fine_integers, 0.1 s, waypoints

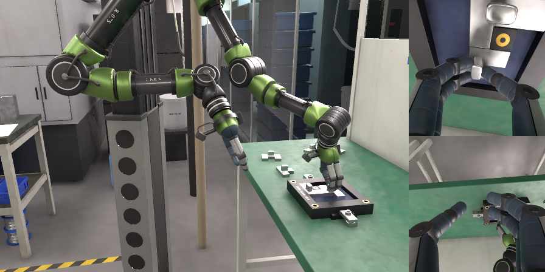R 259 -242 211, 35 12 -93, -31 95 0, 28, tips 0 -23 146, 12 22 146, -12 22 146. L 539 -22 56, 18 -5 -98, -27 96 -10, 8, tips 0 13 144, 12 -12 146, -12 -12 145. Base. Camera 310 -1100 549, -17 94 -29, 99 17 -2
25936,-24185,21100,-4354,27283,869,2805,0,-2335,14565,1152,2180,14621,-1151,2181,14621,53922,-2206,5563,-4217,29340,-1137,837,0,1322,14356,1152,-1226,14564,-1151,-1225,14543,0,0,0

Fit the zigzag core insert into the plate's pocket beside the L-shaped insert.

26094,-23565,21008,-3738,27378,757,2796,0,-2361,14571,1151,2215,14630,-1151,2215,14630,53944,-2181,5403,-4202,29260,-1094,0,0,1440,14351,1151,-1203,14556,-1152,-1207,14535,20,5,3
